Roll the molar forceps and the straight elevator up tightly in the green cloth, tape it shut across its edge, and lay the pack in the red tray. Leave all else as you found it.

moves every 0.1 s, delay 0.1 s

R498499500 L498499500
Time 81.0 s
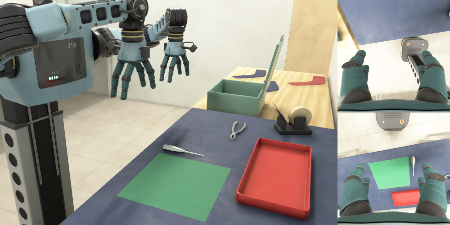C520 R475561463500600500556500583112t519434631i519566631m481566631r481434631e416517415 L506571548500600500444500417112t519566631i519434631m481434631r481566631e475543613

R498497500 L499497500
R498492500e501493501 L499492500e501492500
R499484500e501485500 L499484500e501484500
R499476499e501476500 L498475499e500475500
R498468499e500470501 L498468499e501469499
R498465499e500470501 L498465500e502468499
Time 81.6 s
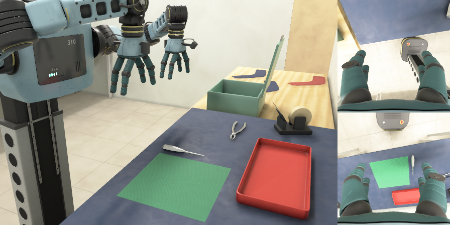C520 R475555463500600500556500583112t519434631i519566631m481566631r481434631e416510415 L506566548500600500444500417112t519566631i519434631m481434631r481566631e475537613

R498467500e500471501 L498467500e502470499
R499470500e501472501 L498469500e501471499
R499471500e501472501 L499470500e501471499
R499472500e501472500 L499472500e501471500
R498471500e501472500 L498471500e501471500
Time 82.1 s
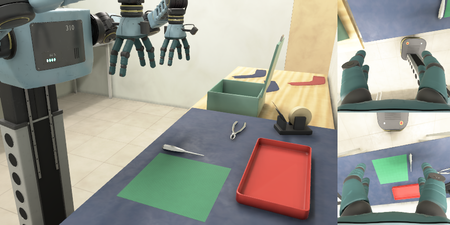C520 R475542463500600500556500583112t519434631i519566631m481566631r481434631e416498415 L506553548500600500444500417112t519566631i519434631m481434631r481566631e475525613

R498470500e500471500 L498470499e500470500
R498471500e500471500 L498470499e501470500
R498475499e500472500 L498474499e500471500
R498482499e501478499 L498481500e499477501
hold
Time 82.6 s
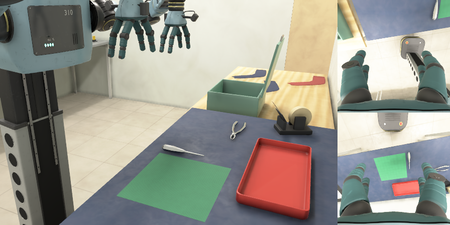C520 R475531463500600500556500583112t519434631i519566631m481566631r481434631e416487415 L506542548500600500444500417112t519566631i519434631m481434631r481566631e475514613

hold
hold
hold
hold
B504499502
B512496505
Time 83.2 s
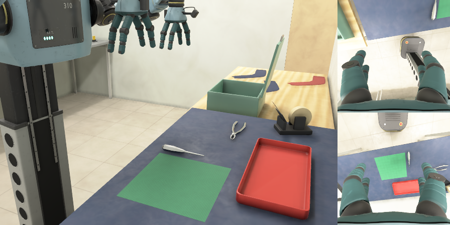C520 R475530463500600500556500583112t519434631i519566631m481566631r481434631e417486414 L506541549500600500444500417112t519566631i519434631m481434631r481566631e475513613

B522493509
B532490512
R502501496 B540487515
B546485518
B551484520
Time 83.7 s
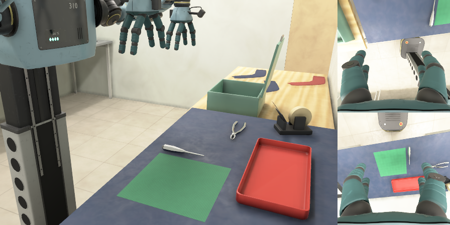C520 R487530454500600500552500585112t519434631i519566631m481566631r481434631e433486402 L515541541500600500448500415112t519566631i519434631m481434631r481566631e482512602

B554484521
B554484521
B552484521
L498499500 B549485519
B544487517
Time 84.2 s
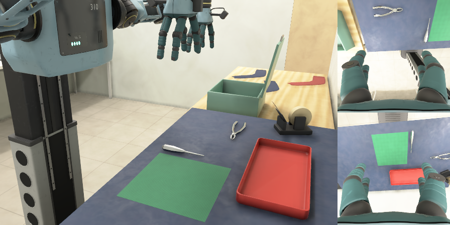C520 R511530439500600500545500589112t519434631i519566631m481566631r481434631e461486383 L532541528500600500455500411112t519566631i519434631m481434631r481566631e494513587

B536489514
B527491511
B518494507
hold
hold
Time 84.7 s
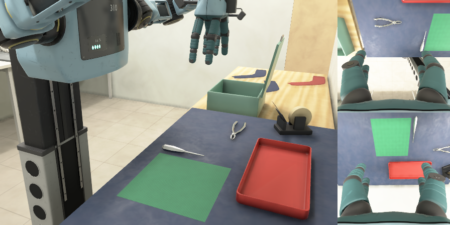C520 R525530432500600500542500591112t519434631i519566631m481566631r481434631e474486375 L542541522500600500458500409112t519566631i519434631m481434631r481566631e500513581

hold
hold
hold
hold
hold
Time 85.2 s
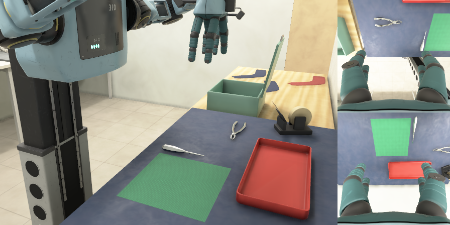C520 R524530433500600500542500591112t519434631i519566631m481566631r481434631e474486376 L541541522500600500458500409112t519566631i519434631m481434631r481566631e500512581

L498500500500501500500
L498501500499503500500
L501503499499505500500
L504505497498507501500
Re501500501 L506508495498510501500e504502498
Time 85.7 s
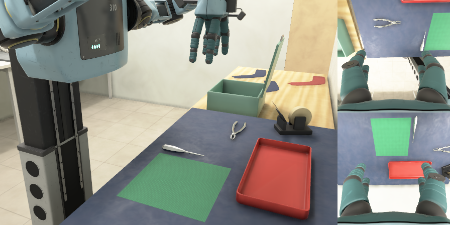C520 R524530433500600500542500591112t519434631i519566631m481566631r481434631e474486376 L542541522500600499455499411112t519566631i519434631m481434631r481566631e500512581

L507510494497512501500e504504497
L508512493496515501500e504505497
L509513494496517501500e504504497
Re501502501 L510515494496519500500e505504497
Re501501500 L512517493496521500500e506504496
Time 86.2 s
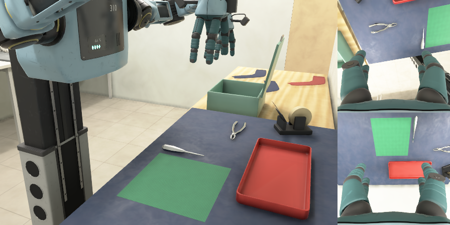C520 R524530432500600500542500591112t519434631i519566631m481566631r481434631e474486376 L545546519497600495439494421112t519566631i519434631m481434631r481566631e502514580

L513520493496523499500e507504495
L514521493496524499500e507505496
Re500499501 L514523494496525499500e507503496
L514524495497526498500e507502496
L514525496497527498500e507501496
